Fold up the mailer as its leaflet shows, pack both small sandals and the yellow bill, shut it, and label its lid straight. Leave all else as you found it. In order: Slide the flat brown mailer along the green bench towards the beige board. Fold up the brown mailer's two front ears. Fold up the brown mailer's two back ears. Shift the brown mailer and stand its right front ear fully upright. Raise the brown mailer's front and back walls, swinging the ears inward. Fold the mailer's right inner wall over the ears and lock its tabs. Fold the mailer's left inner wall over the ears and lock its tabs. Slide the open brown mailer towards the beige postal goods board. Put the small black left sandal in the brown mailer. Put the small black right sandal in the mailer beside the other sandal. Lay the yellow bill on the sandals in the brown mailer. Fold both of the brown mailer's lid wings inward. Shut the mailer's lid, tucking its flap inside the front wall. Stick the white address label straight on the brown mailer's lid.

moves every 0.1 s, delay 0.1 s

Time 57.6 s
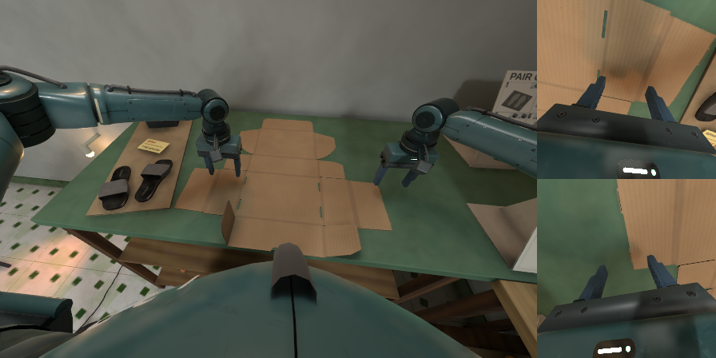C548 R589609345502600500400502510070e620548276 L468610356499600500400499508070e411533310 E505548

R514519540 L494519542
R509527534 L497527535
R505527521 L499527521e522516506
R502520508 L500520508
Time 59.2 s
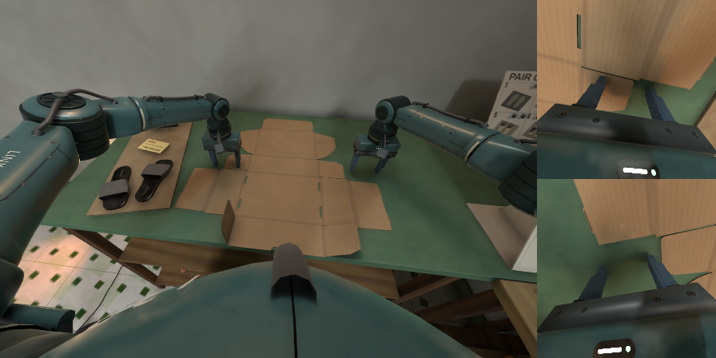C548 R577617365502600500401502512070e600552294 L465621374500600500400500508070e424543315 E505548

R501514500
hold
R500505501 L500509499
hold
R499505501
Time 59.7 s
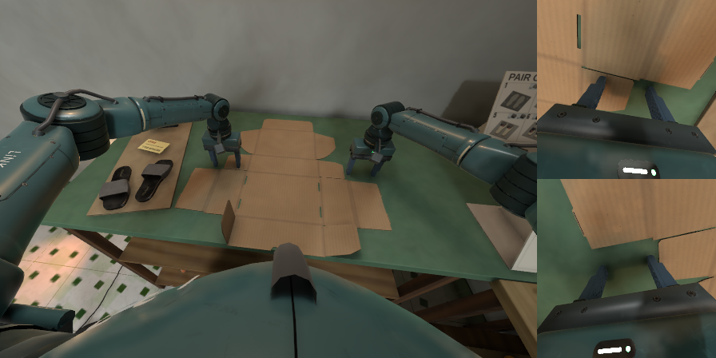C548 R577620365502600501401502512070e599554294 L465621374500600501400500508070e424543315 E505548

R494503502
R489501502
R490501502
R496500502
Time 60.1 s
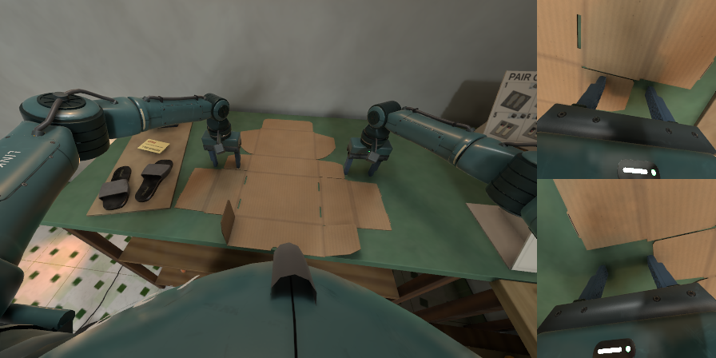C548 R574620365502600500401502512069e598554295 L465621374500600500400500508070e424543315 E505548

R497498502
R497495502
R496489502
R495483502
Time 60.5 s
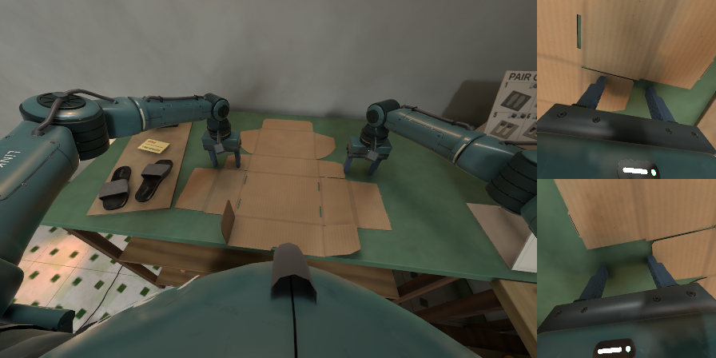C548 R574619365503600500401503513069e597554295 L465621374500600500400500508070e424543315 E505548

R492480503
R490479503
R487479503
R483479504
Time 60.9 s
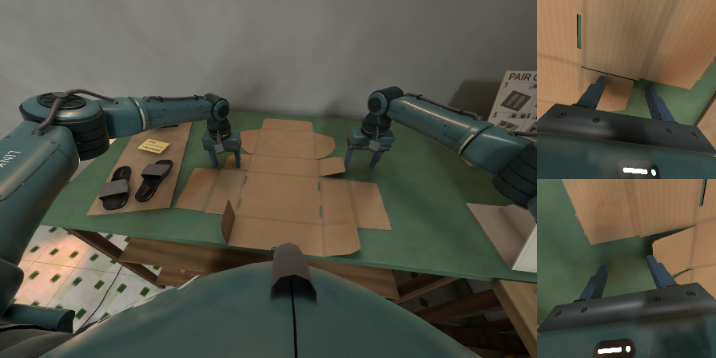C548 R572610365503600500401503513069e598550295 L465621374500600500400500508070e424543315 E505548

R478481505
R473483505
R468488506
R464494506e480495510
